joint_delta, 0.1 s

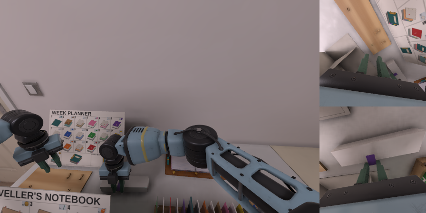R joints 99 0 -99 65 95 -79 82, 476 58 51, -20 7 -98, -30 -95 0, 22. L joints 118 41 -103 83 96 -83 62, 567 277 174, 0 0 -100, 37 -93 0, 24. Torso joints 455. Base. Camera 170 -28 597, 83 -27 -49, -31 -95 0

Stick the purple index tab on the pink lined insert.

R502501501502501498501498 B500500500
